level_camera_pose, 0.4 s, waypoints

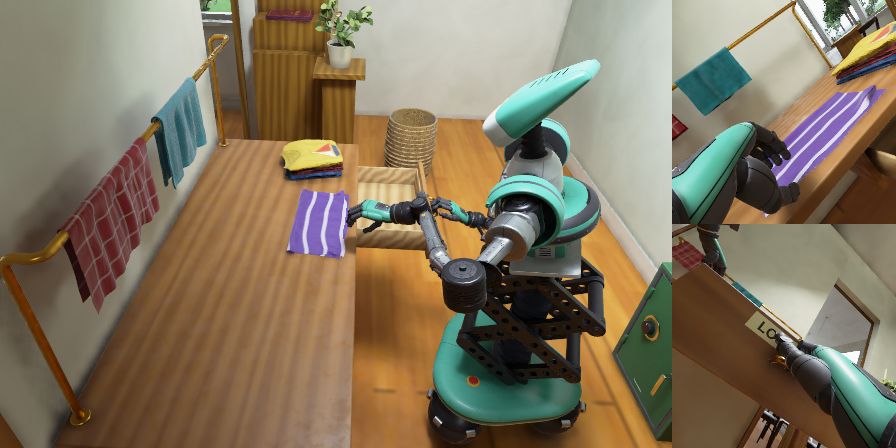R 395 1069 1509, -93 37 6, -37 -93 0, 0, tips 65 96 80, 24 81 105, 5 84 111, -13 79 106, -37 83 108. L 93 873 1192, -45 87 21, 79 49 -37, 31, tips 15 -23 124, 21 -70 125, 4 -70 125, -12 -70 121, -28 -72 109. Base. Camera 1737, 1 59 81, 100 -2 0
R599767627407537506463407500000t500500500i500500500m500500500r500500500l500500500 L523718548455587521579549463031t500500500i500500500m500500500r500500500l500500500 B500500500

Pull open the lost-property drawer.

R601768627407537507463407502000i500499500r500499500l504487501 L523718548455587521579549463032m500499500r499500500
